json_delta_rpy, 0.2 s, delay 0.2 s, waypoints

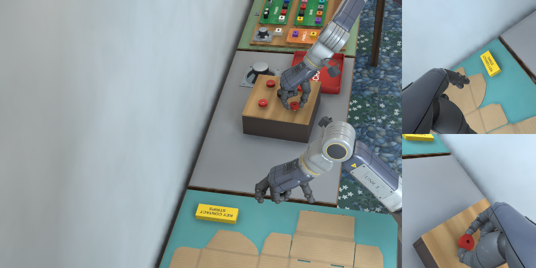R 505 -60 101, -1 -1 -100, 95 31 -1, 11, tips 15 29 124, 15 66 125, 7 44 64, -10 41 58, -22 41 53. L 501 358 163, 0 0 -100, -100 0 0, 96, tips 15 12 123, 23 -106 124, 6 -106 125, -10 -40 66, -21 -39 60. Base. Camera 424 1342 1288, 19 -71 -67, -98 -17 -10

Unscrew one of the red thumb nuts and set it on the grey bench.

{"right": {"position": {"x": 0.9, "y": -1.1, "z": 0.1}, "rotation": {"roll": 0.5, "pitch": -0.1, "yaw": 35.4}, "grip": 0.00, "thumb": {"thumb_x": 0.7, "thumb_y": 12.6, "thumb_z": -3.0}, "index": {"index_x": 1.8, "index_y": -12.0, "index_z": -3.1}, "middle": {"middle_x": 0.0, "middle_y": 0.0, "middle_z": -1.0}, "ring": {"ring_x": 0.0, "ring_y": 1.0, "ring_z": -2.0}, "little": {"little_x": 0.1, "little_y": 0.5, "little_z": -1.3}}, "left": {"position": {"x": -0.3, "y": 0.4, "z": -0.4}, "rotation": {"roll": 0.1, "pitch": -0.1, "yaw": 0.0}, "thumb": {"thumb_x": 0.0, "thumb_y": -0.3, "thumb_z": 0.1}, "index": {"index_x": 0.1, "index_y": -0.1, "index_z": 0.0}, "middle": {"middle_x": 0.1, "middle_y": 0.0, "middle_z": 0.0}, "ring": {"ring_x": -0.1, "ring_y": -0.1, "ring_z": 0.5}, "little": {"little_x": -0.4, "little_y": 0.2, "little_z": 0.1}}, "base": {"forward": -0.4, "left": -0.2, "turn_left": 0.0}}
